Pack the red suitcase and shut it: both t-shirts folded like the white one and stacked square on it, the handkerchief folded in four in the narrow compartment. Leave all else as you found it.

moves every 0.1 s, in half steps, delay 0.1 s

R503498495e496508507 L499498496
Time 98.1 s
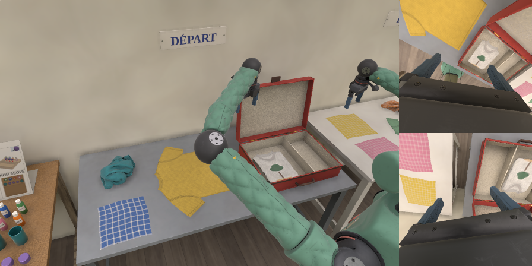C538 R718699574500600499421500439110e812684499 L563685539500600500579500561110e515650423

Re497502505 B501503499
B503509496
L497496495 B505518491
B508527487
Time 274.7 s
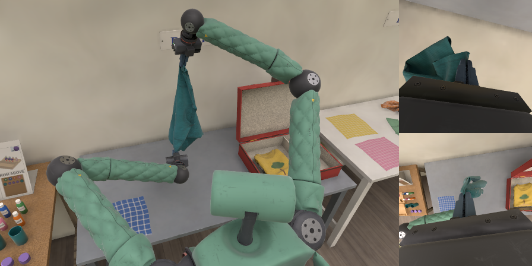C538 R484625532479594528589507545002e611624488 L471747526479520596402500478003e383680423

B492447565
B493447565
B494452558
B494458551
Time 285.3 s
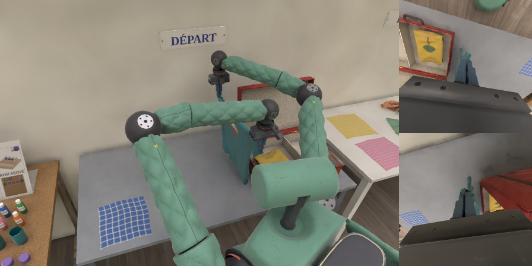C538 R533703598506600495594496533002e636661532 L573702482504600507406506468003e459632424

R448534477504500493500 L448534477503502488500e429548481
R442528476504500493500 L442526476505502489500e424548474
R440524475504500493500 L443526474505500489500e425548470
R440528477504500493500 L442530476503500488500e427550468
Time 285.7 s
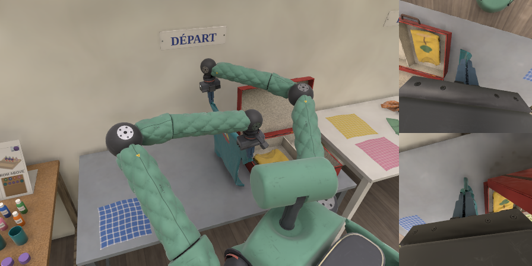C538 R521711594512599497594490533002e628662533 L561710478512599510406515469003e444640419

R442532478504500493500 L442534476502500490500
R444534478503500495500 L444536478504500491500
R445536479503500495500 L445536479504500491500
R446536477503500495500e423514502 L445536479502500490500e435556462
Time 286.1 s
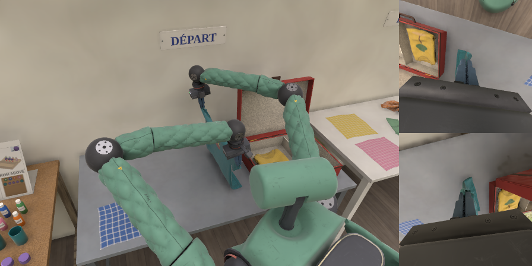C538 R507720589518598499593484532002e613663535 L547719473520597513408524469003e425652408

R444536476503500495500e419512501 L446536477502500490500e438554456
R445536479503500495500 L446538477504502493500
R447538479502500492500 L446540477504502491500
R447538479502500492500 L447540479502500490500
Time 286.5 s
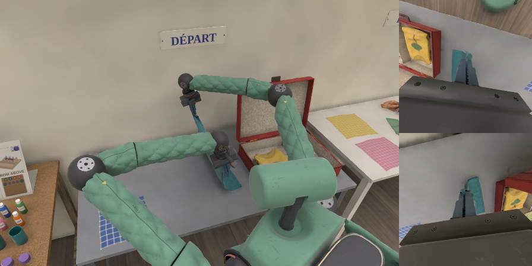C538 R497727585522598500592479532002e603663535 L537727469526595515409529470003e416659400

R447542479503500495500 L447542479502500490500e449562449
R449544480503500495500 L449544480502500492500e454556450
R451542480503500497500 L453544481503500495500e456556450
R449546480503500497500 L451546480503500495500e457558447
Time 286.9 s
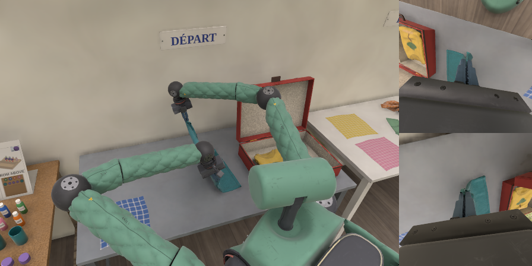C538 R485737582526596502591475532002e591667534 L525737466532593516411536471003e405670390

R453546481503500497500 L451546480501500494500
R453546481503500495500 L453546481501500494500
R455548483 L455548481502500492500
R453548481501500496500 L455550481504500493500
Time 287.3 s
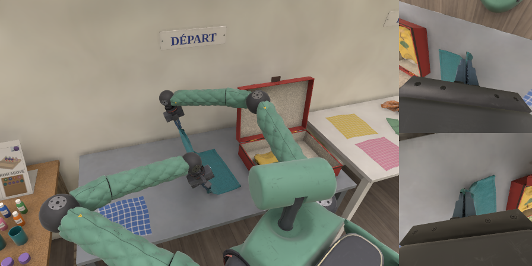C538 R475748578529596503590471531002e579672533 L515748462536592518413540471003e397680378

R455550481501500494500 L455550481503500495500e472556444
R455548481503498495500 L455550481501500494500e476548445
R457550483503498497500 L457550482501500494500e478550445
R457552483503500497500 L455554481503500495500e482556444
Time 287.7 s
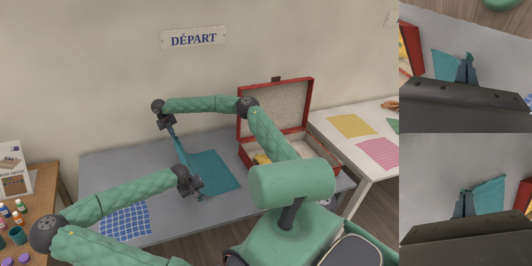C538 R465759575533594504589468532002e567678531 L505759458541589519415545472003e391691366

R457550483503500497500 L459552484503500495500e484552447
R457554482503500497500 L459554484501500494500e485552449
R459554484503500497500 L459554484501500494500e489550450
R462552485503500497500 L461554484501500494500e489546450
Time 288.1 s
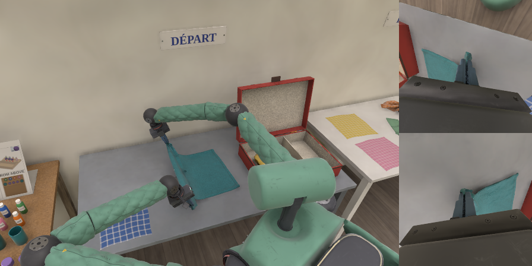C538 R455771571535593505588465531002e554686527 L495771455545587520417549473003e387700354

R462556485503500497500 L462554485501500494500e494548455
R462554487503500497500 L462554487503500495500e496542458
R462554485 L462556487
R472544487 L472544489500500498500
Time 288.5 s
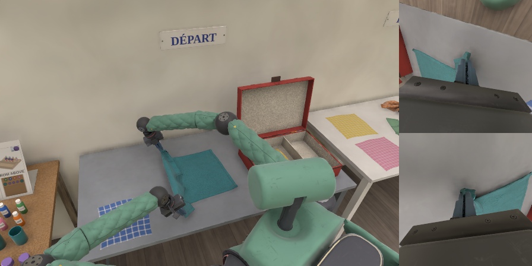C538 R446784568538592506587462531002e542695521 L486784452548585522419553474003e386709343

R481526493 L481528491
R495514497 L491514494
hold
R504496499500500500500
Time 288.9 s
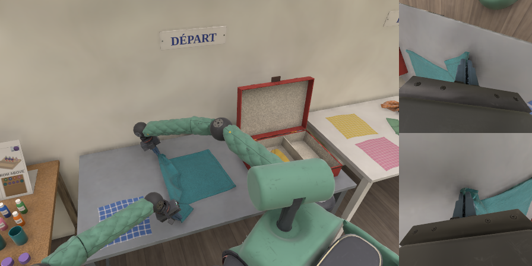C538 R442790567538592506587462531002e536701518 L482789451549584522419553474003e385713339

hold
hold
hold
L504498501
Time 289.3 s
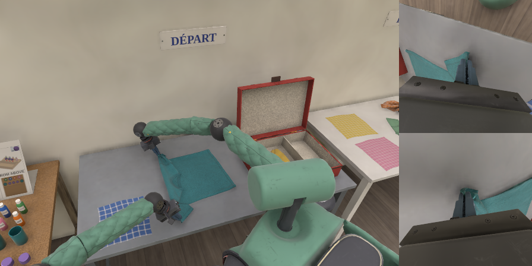C538 R442790567538592506587462531002e535701517 L482789451549585522419553474003e385713338

L503498503
R504496501
hold
hold
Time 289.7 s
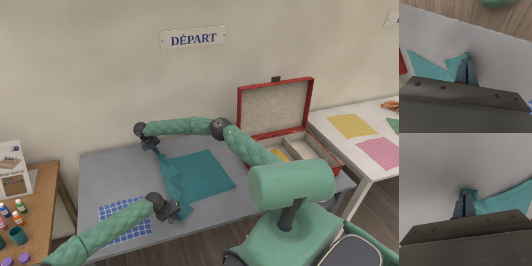C538 R442790567538592506587462531002e535701517 L482789451549585522419553474003e385713339

hold
R500502500502500500510 L501504496500500498510
R497506503503498503523 L499508494500500498522
R495504503503498505500 L498504491500500502500
R497496503502500507524 L496496489499500506530
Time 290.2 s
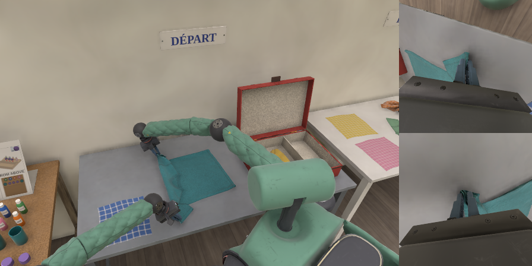C538 R441791567537593508587463531021e535702517 L482791450549584522420554474015e385714338

R497486503504500509500 L496488489498500510500
R497474503506498510500 L496482489495500513500
R502462499504496511500 L499476494495498511500e500476516
R507450496500494510504 L499472496494498507500e501478515
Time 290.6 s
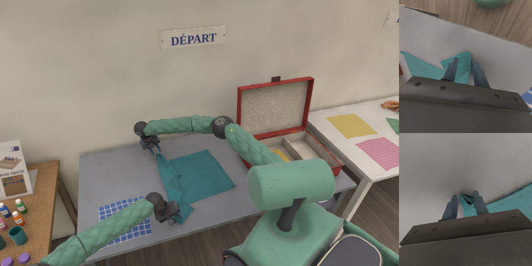C538 R440788568531594511589467531035e538699519 L480788448543588520416547473035e385711338

R518430494499490512500 L499464498495498505500e500476510
R521412489498486516505 L494456499492496506500
R530408485496480516500 L494450501490494508500
R534422479493474511505e553462519 L496450499490494508500
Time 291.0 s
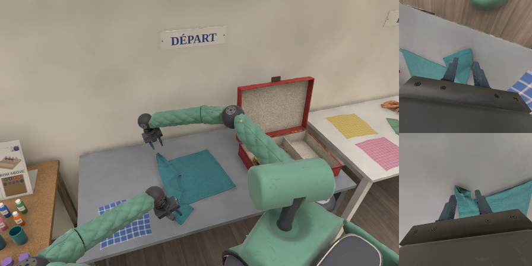C538 R443772566520597512589476539044e550688525 L479781448539591517415542468035e385704339

R537430476492468508500e550464516 L494450501490496508500
R536432470492464506505e550474516 L492452500490496508500
R539438466495464505500e548482516 L491454502492492506500
R544444463495466505505e550482514 L491456502492488506500
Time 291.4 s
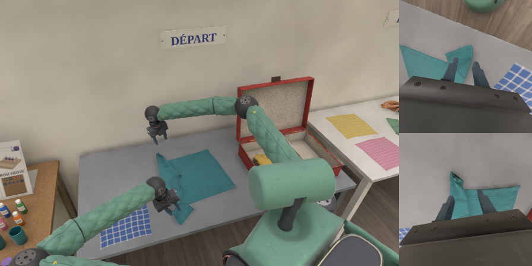C538 R450758561512599512578484560054e565677530 L477771448533594512414535462035e385696342

R546446462492466506500 L491456502490486506500
R547452460492466506505 L491456502490486506500
R547458458493466504500 L491458504492486506500
R547466458493466504505 L490458506492486506500e506472518
